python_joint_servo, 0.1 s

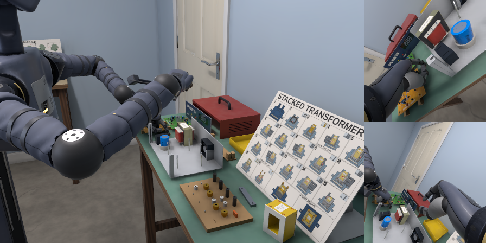R joints 81 44 -75 104 121 -27 -25, 531 17 1092, 8 66 -75, 33 69 64, 7, tips 15 31 124, 16 62 125, 6 44 75, -9 40 66, -21 39 60. L joints 63 70 -87 132 27 -79 79, 444 292 833, 1 15 -99, -99 -16 -3, 0, tips 33 -78 94, 29 -111 121, 5 -41 64, -10 -37 59, -22 -37 55. Torso joints 647. Base. Camera 477 -1007 1397, 7 93 -37, 100 -8 -2
right.servo_j([1.421, 0.762, -1.310, 1.811, 2.107, -0.474, -0.443])
right.gripper.move(0.007)
right.move_thumb(0.015, 0.031, 0.124)
right.move_index(0.016, 0.062, 0.125)
right.move_middle(0.006, 0.044, 0.075)
right.move_ring(-0.009, 0.040, 0.066)
right.move_little(-0.021, 0.039, 0.060)
left.servo_j([1.092, 1.214, -1.520, 2.311, 0.470, -1.371, 1.379])
left.gripper.move(0.000)
left.move_thumb(0.033, -0.078, 0.094)
left.move_index(0.029, -0.111, 0.121)
left.move_middle(0.005, -0.041, 0.064)
left.move_ring(-0.010, -0.037, 0.059)
left.move_little(-0.022, -0.037, 0.055)
torso.move(0.647)
base.move(0.000, 0.000, 0.000)

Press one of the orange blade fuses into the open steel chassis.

right.move_thumb(0.014, 0.031, 0.124)
right.move_index(0.016, 0.063, 0.126)
right.move_middle(0.006, 0.043, 0.075)
right.move_little(-0.021, 0.039, 0.059)
left.servo_j([1.085, 1.292, -1.527, 2.325, 0.471, -1.211, 1.253])
left.move_index(0.029, -0.110, 0.121)
